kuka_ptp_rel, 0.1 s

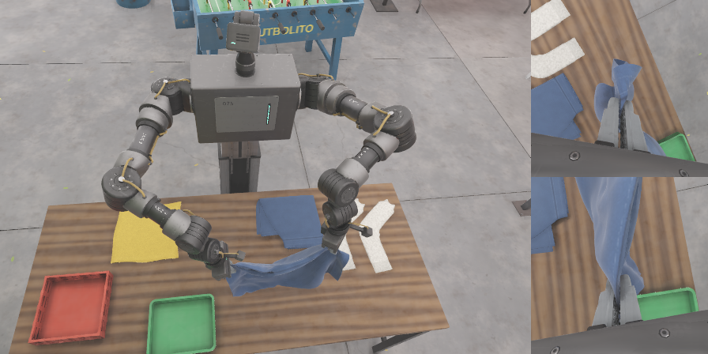R joints 90 22 -103 85 -57 12 63, 575 -83 1106, -1 38 -92, 100 4 1, 4. L joints 118 22 -121 94 -74 13 29, 591 242 1243, 15 14 -98, 78 -63 3, 5. Torso joints 942. Base. Camera 978 -104 2239, -56 13 -82, 12 99 8

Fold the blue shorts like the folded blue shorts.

R: PTP_REL {A1 1.40, A2 -0.36, A3 -0.11, A4 0.42, A5 -1.72, A6 0.15, A7 1.00}
R: GRIP(0.0)
L: PTP_REL {A1 0.53, A2 -0.69, A3 -1.93, A4 -0.52, A5 1.09, A6 1.46, A7 2.98}
L: GRIP(2.2)
